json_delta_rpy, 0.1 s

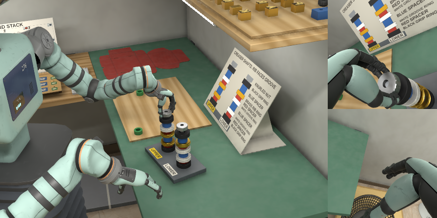R 441 -221 1057, 0 35 -94, 100 0 0, 81, tips 13 -10 103, 18 89 104, 3 90 105. L 448 314 984, 0 0 -100, -55 -83 0, 36, tips 12 -11 105, 20 -59 106, 6 -60 105. Base. Camera 642 -1045 1765, -13 86 -49, 99 12 -6

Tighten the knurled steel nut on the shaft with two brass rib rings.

{"left": {"position": {"x": 0.3, "y": -0.6, "z": 0.0}, "rotation": {"roll": 0.1, "pitch": 0.0, "yaw": -10.0}, "grip": 0.26, "thumb": {"thumb_x": 0.1, "thumb_y": -5.7, "thumb_z": -1.0}, "index": {"index_x": -1.0, "index_y": 2.5, "index_z": 0.0}, "middle": {"middle_x": 1.0, "middle_y": 1.9, "middle_z": -0.9}}}
